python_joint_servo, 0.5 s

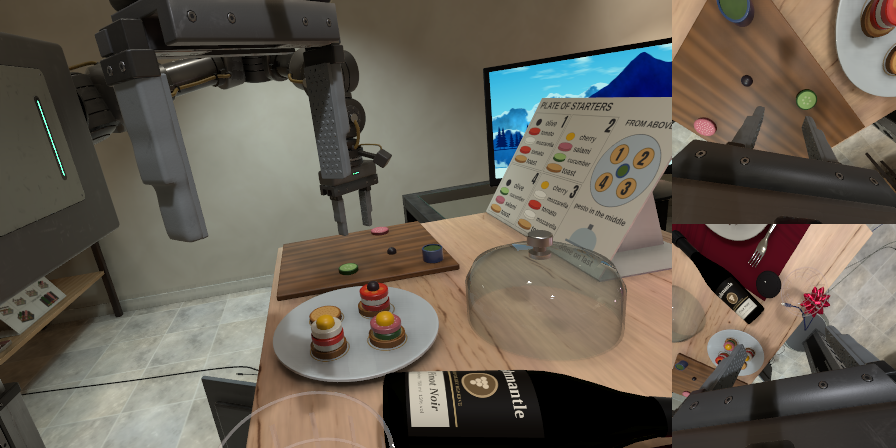R joints 137 31 -115 122 -69 34 -141, 431 -213 305, 0 0 -100, -64 -77 0, 110. L joints 106 44 -119 107 -70 7 96, 502 333 96, 0 0 -100, -82 -58 1, 54. Torso joints 801. Base. Camera 464 -450 349, 0 95 -30, 99 -5 -15
right.servo_j([2.392, 0.535, -2.001, 2.128, -1.212, 0.598, -2.463])
right.gripper.move(0.110)
left.servo_j([1.858, 0.762, -2.069, 1.860, -1.228, 0.122, 1.682])
left.gripper.move(0.054)
torso.move(0.801)
base.move(0.000, 0.000, 0.000)

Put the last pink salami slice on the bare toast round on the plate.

right.servo_j([2.391, 0.534, -2.002, 2.128, -1.212, 0.597, -2.463])
left.servo_j([1.841, 0.833, -2.190, 1.486, -1.171, 0.215, 1.257])
